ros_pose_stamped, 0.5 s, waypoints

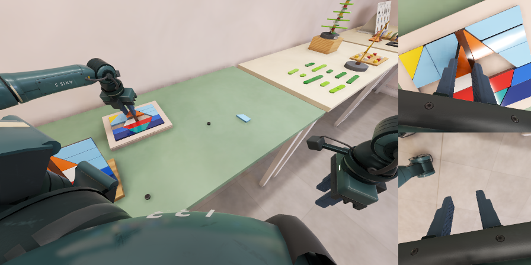R 381 -160 81, 0 0 -100, 100 -5 0, 35. L 411 547 55, 23 11 -97, 43 -90 0, 23. Base. Head 29 46. Camera 100 39 461, 61 33 -72, 48 -88 0
right_pose: {position: {x: 0.3812, y: -0.1599, z: 0.0807}, orientation: {x: -0.723, y: -0.691, z: -0.001, w: 0.001}}
right_gripper: {position: 0.0347}
left_pose: {position: {x: 0.4113, y: 0.5465, z: 0.0551}, orientation: {x: -0.967, y: -0.218, z: -0.126, w: 0.026}}
left_gripper: {position: 0.0230}
base: {forward: 0.0000, left: 0.0000, turn_left: 0.000}
head: {pan: 0.498, tilt: 0.800}

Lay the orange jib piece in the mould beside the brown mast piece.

right_pose: {position: {x: 0.3815, y: -0.1599, z: 0.0808}, orientation: {x: -0.723, y: -0.691, z: -0.001, w: 0.001}}
left_pose: {position: {x: 0.4092, y: 0.5490, z: 0.0493}, orientation: {x: -0.967, y: -0.219, z: -0.126, w: 0.027}}
left_gripper: {position: 0.0132}
base: {forward: 0.0001, left: 0.0000, turn_left: 0.000}
head: {pan: 0.496, tilt: 0.800}
